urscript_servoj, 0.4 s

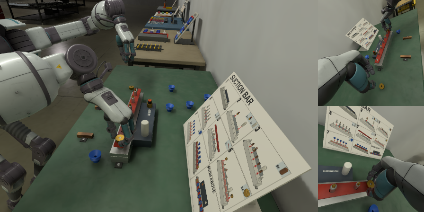R joints 131 34 -85 102 58 -92 82, 828 -71 93, 0 0 -100, 96 -29 0, 22, tips 18 35 153, 35 77 155, 9 78 154. L joints 149 85 -90 120 98 -72 7, 613 388 184, 0 1 -100, -87 49 0, 18, tips 21 -39 153, 34 -77 155, 9 -77 154. Torso joints 272. Base. Camera 1069 -444 497, -25 80 -54, 94 33 5
servoj([2.2859, 0.6001, -1.4882, 1.7805, 1.0200, -1.6015, 1.4325]) # right
rq_move(208) # right
set_thumb([0.018, 0.035, 0.153]) # right
set_index([0.035, 0.077, 0.155]) # right
set_middle([0.009, 0.078, 0.154]) # right
servoj([2.6085, 1.4870, -1.5705, 2.0976, 1.7187, -1.2603, 0.1287]) # left
rq_move(216) # left
set_thumb([0.021, -0.039, 0.153]) # left
set_index([0.034, -0.077, 0.155]) # left
set_middle([0.009, -0.077, 0.154]) # left
set_torso([0.272])
set_base([0.000, 0.000, 0.0000])

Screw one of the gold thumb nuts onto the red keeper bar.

servoj([2.2869, 0.5985, -1.4867, 1.7775, 1.0231, -1.6019, 1.4284]) # right
rq_move(168) # right
set_thumb([0.020, 0.025, 0.153]) # right
set_index([0.034, 0.090, 0.154]) # right
set_middle([0.009, 0.087, 0.154]) # right
rq_move(215) # left
set_thumb([0.021, -0.038, 0.153]) # left
set_index([0.033, -0.077, 0.155]) # left
set_base([0.000, 0.000, 0.0004])
